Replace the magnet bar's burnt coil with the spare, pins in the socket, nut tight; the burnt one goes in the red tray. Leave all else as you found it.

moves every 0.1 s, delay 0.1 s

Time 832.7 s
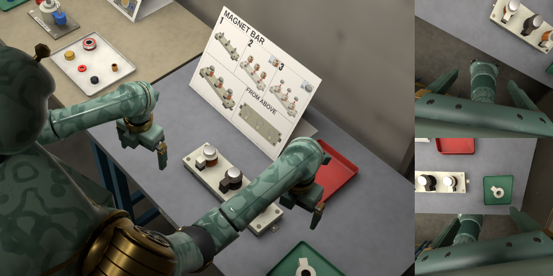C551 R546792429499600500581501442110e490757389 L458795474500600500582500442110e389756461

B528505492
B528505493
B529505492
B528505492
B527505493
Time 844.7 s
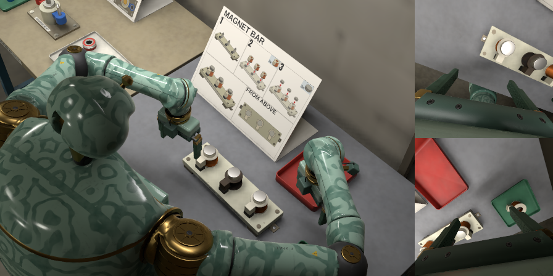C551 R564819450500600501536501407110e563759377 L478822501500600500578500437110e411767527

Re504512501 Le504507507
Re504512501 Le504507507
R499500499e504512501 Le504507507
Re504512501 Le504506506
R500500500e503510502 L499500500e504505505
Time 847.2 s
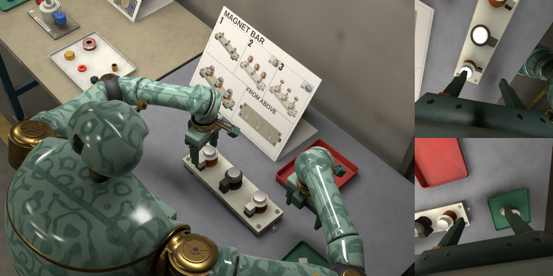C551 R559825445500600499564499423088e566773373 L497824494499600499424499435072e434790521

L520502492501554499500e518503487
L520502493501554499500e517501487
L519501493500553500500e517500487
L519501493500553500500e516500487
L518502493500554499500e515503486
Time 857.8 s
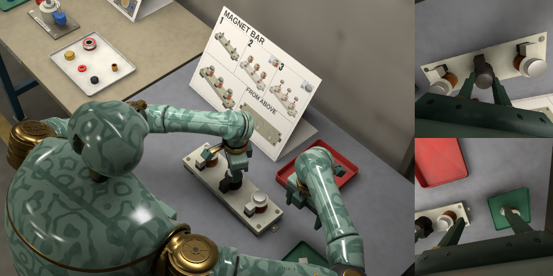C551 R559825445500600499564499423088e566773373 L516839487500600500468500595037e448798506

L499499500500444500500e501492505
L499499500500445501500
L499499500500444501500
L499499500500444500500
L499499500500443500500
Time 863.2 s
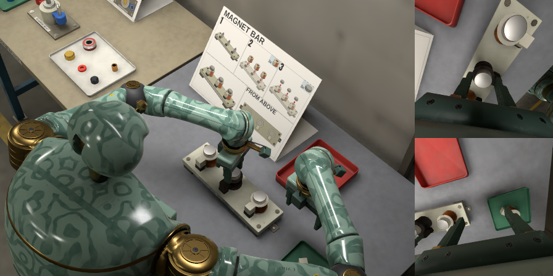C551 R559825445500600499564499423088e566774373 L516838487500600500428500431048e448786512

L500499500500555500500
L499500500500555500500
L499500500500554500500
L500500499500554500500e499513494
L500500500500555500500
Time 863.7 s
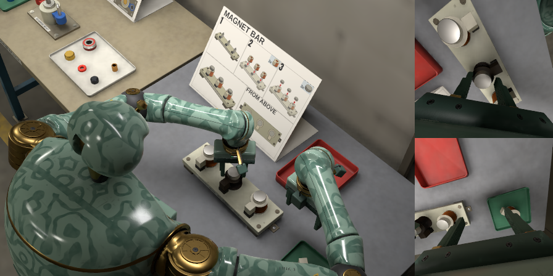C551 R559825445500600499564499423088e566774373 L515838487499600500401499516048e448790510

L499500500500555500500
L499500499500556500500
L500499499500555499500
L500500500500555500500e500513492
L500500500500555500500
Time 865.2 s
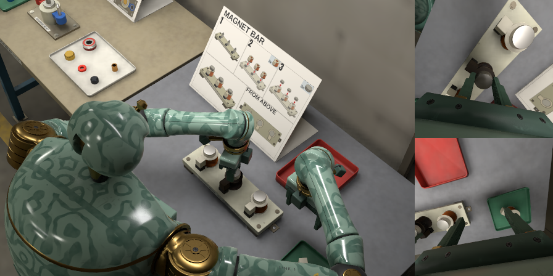C551 R559825445500600499564499423088e566774373 L516838487499600501541500591037e448801504

L499500498500477500500
L499500498500456500500e499495504
L499500498500445500500
L499500498500443500500
L499500499500444500500
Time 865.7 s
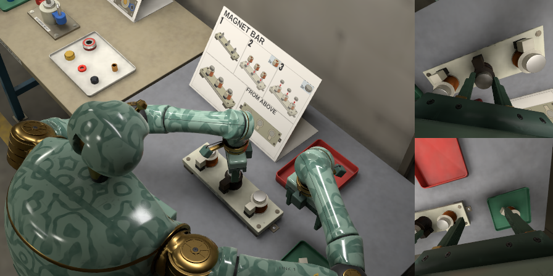C551 R559825445500600499564499423088e566773373 L516838487499600500478500598037e448799505

L499499499500444500500
L499499499501445500500e500491505
L499499499501444500500
L499499499500443501500
L498499500500445501500
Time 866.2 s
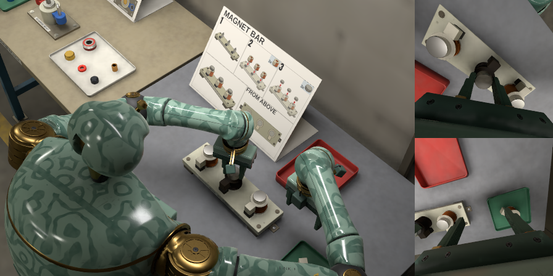C551 R559825445500600499564499423088e566773373 L516838487500600500402500520037e448792510

L498499500500445501500
L498499500500444501500e501490504
L498499500500444501500
L497499500500443501500
L497499500500444501500
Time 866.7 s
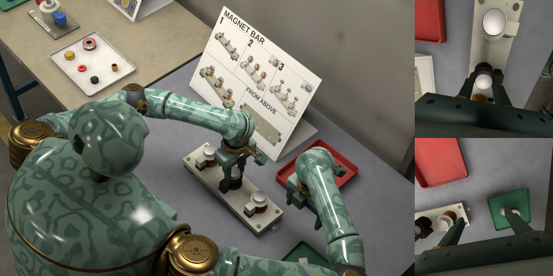C551 R559825445500600499564499423088e566774373 L516838487500600500426500432037e448787511

L497499499500445501500
L497499499500443501500
L497499499500444501500e501489502
L496499499500444501500
L496499499500445501500
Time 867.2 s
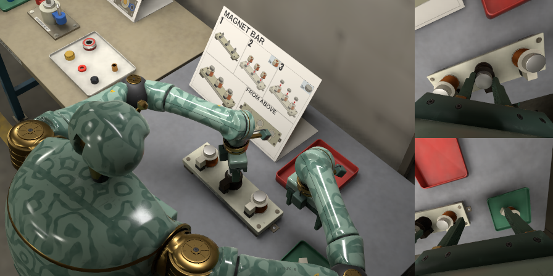C551 R559825445500600499564499423088e566774373 L516838487500600500531500405037e449779513

L497499498500444501500
L497499498500445501500
L497499498500445501500
L497499498500444501500
L497499498500444500500
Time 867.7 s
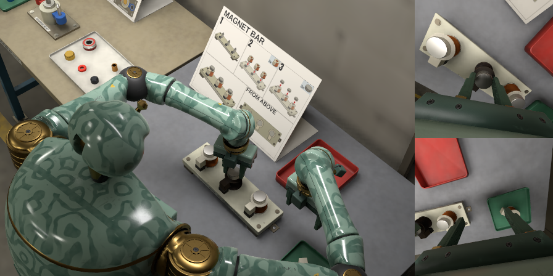C551 R559825445500600499564499423088e566774373 L516838487500600500598500479037e450771514

L498499498500448500500e501489499
L498499498500467501500
L498499498500488500500
hold
hold
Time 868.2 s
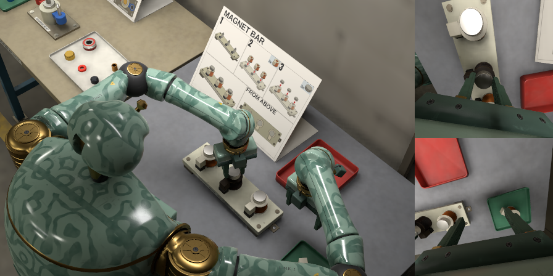C551 R559825445500600499564499423088e566773373 L516838487500600501596500529037e450768513

R499499499 L499499499500500500500
hold
hold
hold
L499499500500500500500
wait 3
L499499499500501500511
L499499499500503500500
L498499498499510500500
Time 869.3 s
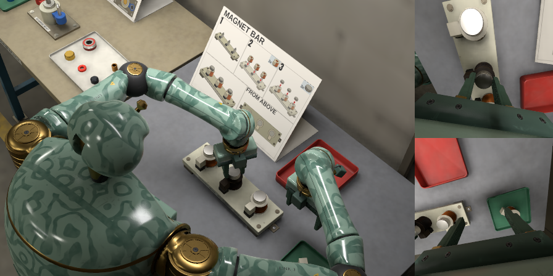C551 R559825445500600499564499423088e566773373 L516838487500600501596500529037e450768513

L498499498499528501500
L498499498500545501500
L499500500500554500500
L500500500500555500500
L500500500500555500500
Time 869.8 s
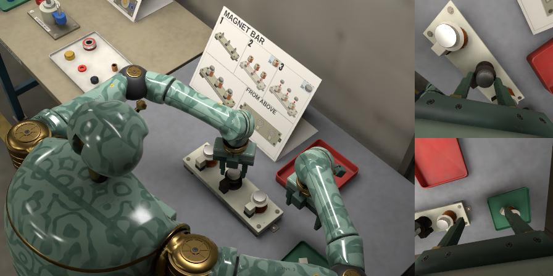C551 R559825445500600499564499423088e566773373 L515838487499600500592501461048e449773514

L500500499500556500500
L500500499499555500500
L500499500500555500500
L499500500500555500500
L499500499500555500500
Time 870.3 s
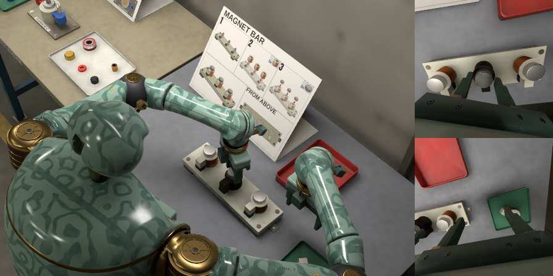C551 R559825445500600499564499423088e566773373 L516837487500600500523500403048e449779513

L500499500500554500500e499515497
L500500500500554500500
L499500500500556500500
L500499499500555500500
L500500499500554500500
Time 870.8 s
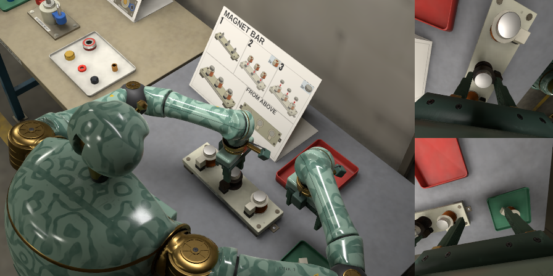C551 R559825445500600499564499423088e566774373 L515838487499600500421500438048e448787511

L499500500500555500500
L499500500500555500500
L500500500500556499500
L500500500500556499500e499514493
L499500499500555500500
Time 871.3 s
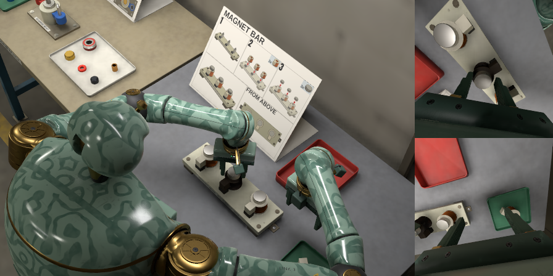C551 R559825445500600499564499423088e566773373 L516838487500600500407500536048e448793509

L499500499500554500500
L500500500500555500500
L500499500500555500500e501511493
L500499500500555500500
L499500499500555500500
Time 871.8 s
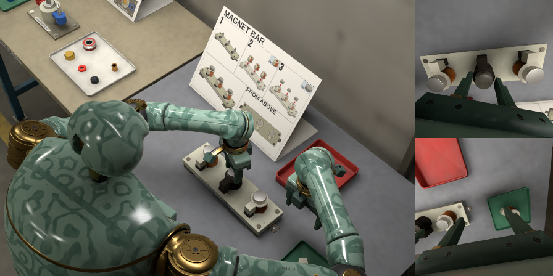C551 R559825445500600499564499423088e566773373 L516838487499600500473500596048e448797506

L499500499500551500500
L500500500500532500500
L500499500500511500500
hold
L499500500500500500472
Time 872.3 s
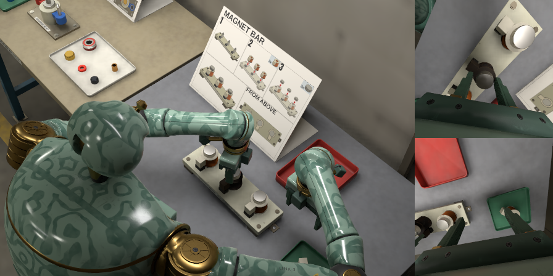C551 R559825445500600499564499423088e566774373 L516838487499600500542500591048e448801504

hold
hold
hold
L500500498499496500500
L500500498499477500500e500499501
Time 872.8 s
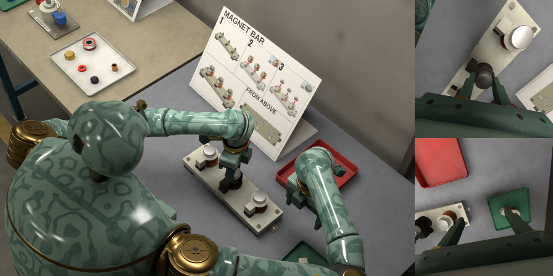C551 R559825445500600499564499423088e566774373 L515838487499600501540500592037e448801504

L500500498500455500500
L500500498500445500500
L500500498500444499500
L500500499500444500500e499492506
L500500499500445500500
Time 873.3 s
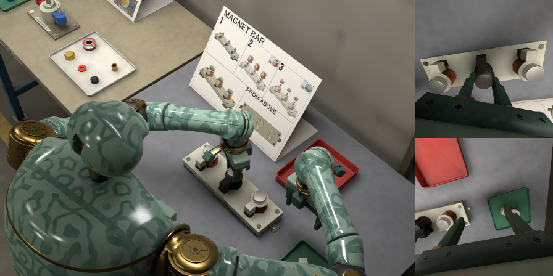C551 R559825445500600499564499423088e566774373 L516838487499600500449500586037e448796507

L499500499500444500500
L499500500500444500500
L499500500500444500500
L499499500500444500500e500491504
L499499500501445500500
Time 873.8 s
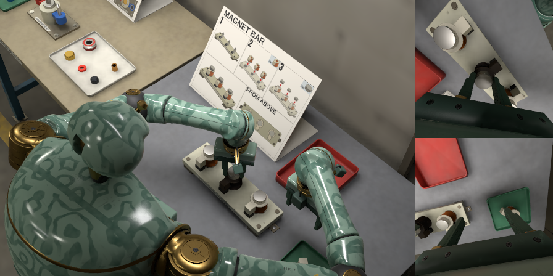C551 R559825445500600499564499423088e566774373 L516838487500600500400500499037e448790510

L498499500501444500500
L498499500500444500500
L497499500500445501500
L497499500500444501500
L497499500500443501500e500490503
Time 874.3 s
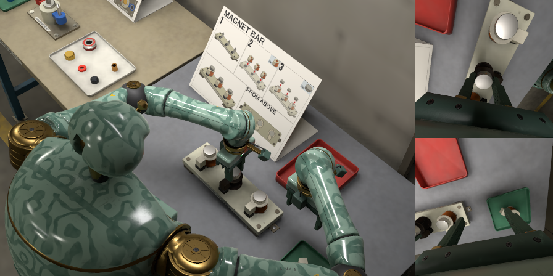C551 R559825445500600499564499423088e566773373 L516837487500600500451500413037e448783512

L497499499500445501500
L496499499500444501500
L496499499500445501500
L496499499500445501500
L496499498500444501500
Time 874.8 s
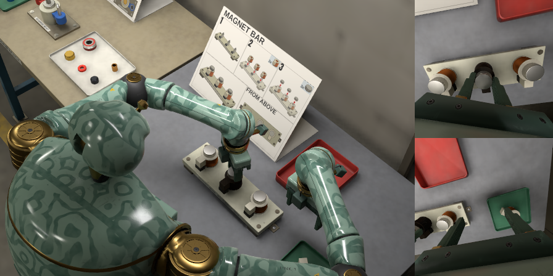C551 R559825445500600499564499423088e566774373 L516837487500600500550500414037e449777514

L496499498500444501500
L496499498500444501500
L497499497500445501500e502489499
L497499497500445501500
L497499497500449501500
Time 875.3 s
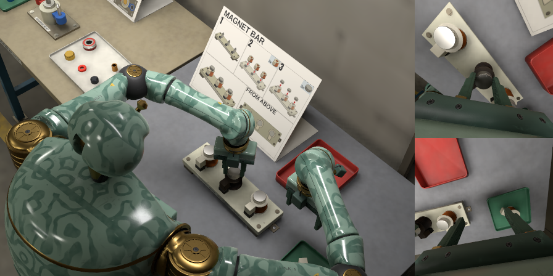C551 R559825445500600499564499423088e566773373 L516837488500600500600500500037e450770514

L498499497500468501500
hold
hold
L498499497499500500500
hold
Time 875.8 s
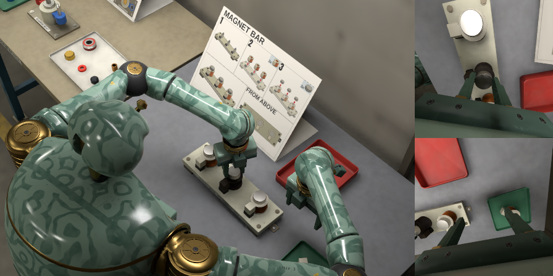C551 R559825445500600499564499423088e566773373 L516837488500600501596500529037e450767513

hold
L499499499500500500500
hold
hold
hold
L499499500500500500500
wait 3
L499499499500501500511
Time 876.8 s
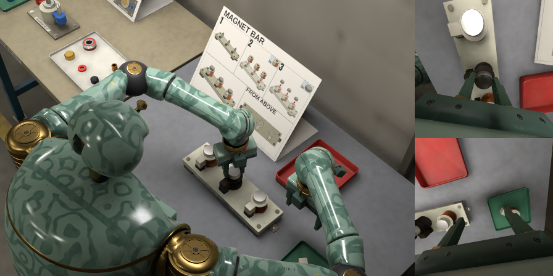C551 R559825445500600499564499423088e566773373 L516837488500600500595500530037e450767513

L499499498500504500500
L499499498500510501500
L499500498500528501500
L499500499499546500500
L499500500499554500500
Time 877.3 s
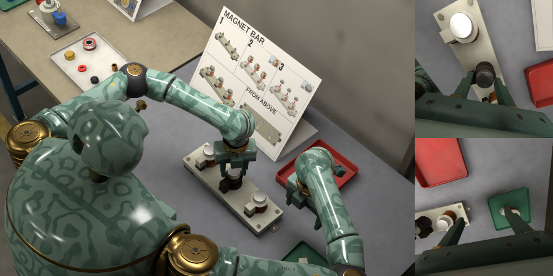C551 R559825445500600499564499423088e566773373 L516837487500600500599500490048e450770514

L500500500500554500500
L500500499500555500500
L500499499500555500500
L499499500500555500500
L499500500500554500500
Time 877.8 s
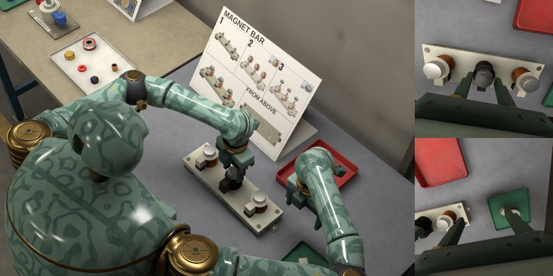C551 R559825445500600499564499423088e566773373 L516837487500600500542500409048e449777514

L500500500500554500500
L500500499500555500500
L500500499500555500500
L499500499500555500500e499516496
L499499500500555500500
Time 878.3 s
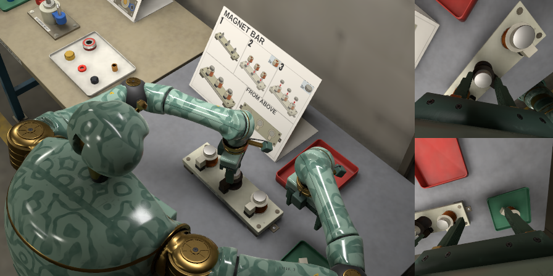C551 R559825445500600499564499423088e566773373 L516837487499600500453500412048e448782513

L500500500500555500500
L500500500500555500500
L500500500500554500500
L500499500500555500500
L499500499500555500500
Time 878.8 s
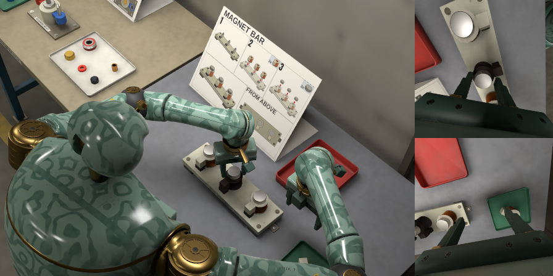C551 R559825445500600499564499423088e566773373 L516837487499600500400499494048e448789510

L499500499500556500500e499514494
L500500500499555500500
L500500500499555500500
L500500500500555499500
L499499499500556499500
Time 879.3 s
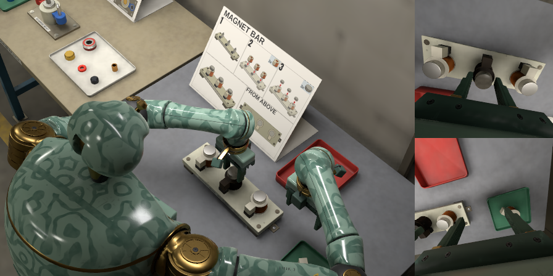C551 R559825445500600499564499423088e566774373 L516837487499600500454500589048e448796507

L499499499500555500500e500511492
L500500500500555500500
L500500500500551500500
L499500500500532500500
hold
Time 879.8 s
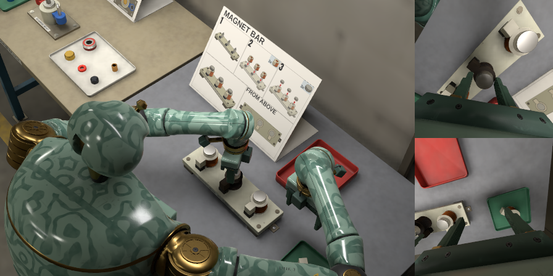C551 R559825445500600499564499423088e566773373 L515837487499600500540500592048e448801503

hold
L500499500500500500472
hold
hold
hold
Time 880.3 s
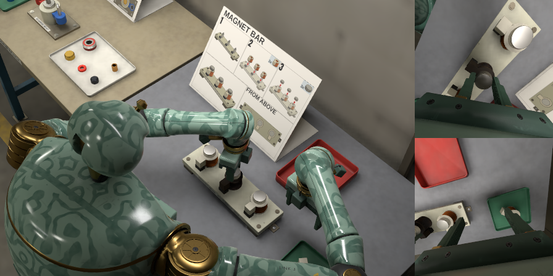C551 R559825445500600499564499423088e566773373 L515837487499600500541500591037e448801503

L500499498500496499500
L500499498500477499500
L500499498500456500500e500494505
L500499498500445500500
L500499498500444500500
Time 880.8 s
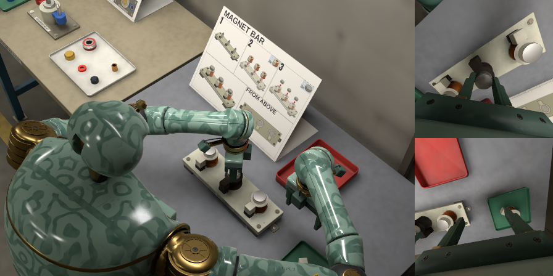C551 R559825445500600499564499423088e566774373 L515837487500600500488500599037e448799506

L500499499500444500500
L500499499500444500500e500490505
L500499499500445500500
L499499500500445500500
L499499500500445500500
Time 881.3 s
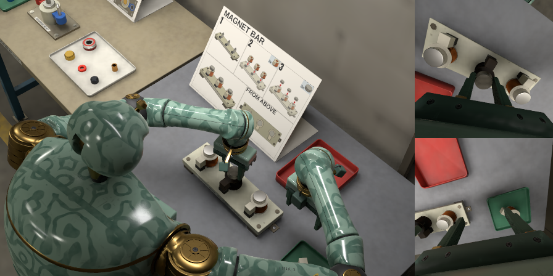C551 R559825445500600499564499423088e566773373 L516837487500600500408500539037e448792509

L499499500501445501500
L498499500501445501500e501490504
L498499500500444501500
L498499500500444501500
L497499500500445501500
